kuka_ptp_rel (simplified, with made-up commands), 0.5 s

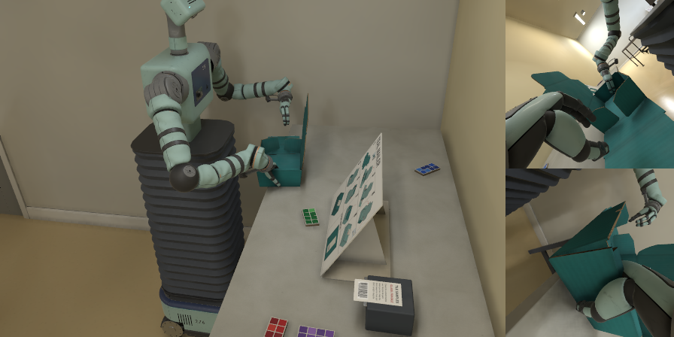R joints 26 49 -54 114 62 -48 -29, 379 -108 17, 43 2 -90, -2 100 1, 8, tips 13 31 104, 17 50 104, 4 52 105. L joints -4 39 5 108 128 -89 -45, 342 255 102, 14 -47 -87, -24 84 -49, 33, tips 12 -17 105, 18 -62 105, 4 -63 105. Torso joints 347. Base. Camera 687 -1552 922, -24 84 -49, 97 23 -7

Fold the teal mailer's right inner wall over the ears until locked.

R: PTP_REL {A1 0.04, A2 -0.06, A3 -0.01, A4 -0.06, A5 -0.02, A6 0.01, A7 0.00}
R: GRIP(12.5)
R: SET_thumb({thumb_x 0.2, thumb_y -3.6, thumb_z -0.3})
R: SET_index({index_x 0.1, index_y 2.8, index_z 0.0})
R: SET_middle({middle_x 0.0, middle_y 2.4, middle_z -0.5})
L: PTP_REL {A1 -0.05, A2 0.00, A3 0.03, A4 0.08, A5 0.00, A6 0.01, A7 0.01}
